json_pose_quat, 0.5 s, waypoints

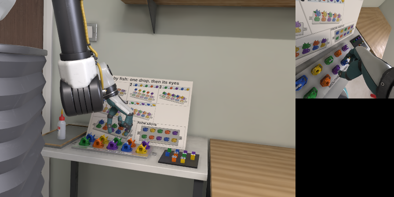R 358 -375 74, 1 16 -99, -5 -99 -16, 28, tips 15 17 124, 15 76 125, 7 44 74, -10 40 66, -21 39 59. Base. Camera -623 -263 336, 97 -21 -13, -21 -98 6
{"arm": {"position": [0.358, -0.375, 0.074], "rotation": [0.079, -0.997, 0.026, -0.003], "gripper": 0.028, "thumb": [0.015, 0.017, 0.124], "index": [0.015, 0.076, 0.125], "middle": [0.007, 0.044, 0.074], "ring": [-0.010, 0.040, 0.066], "little": [-0.021, 0.039, 0.059]}, "base": [0.000, 0.000, 0.000]}

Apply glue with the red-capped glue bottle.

{"arm": {"position": [0.399, -0.324, 0.078], "rotation": [0.203, -0.948, -0.241, -0.049], "index": [0.015, 0.077, 0.125]}}
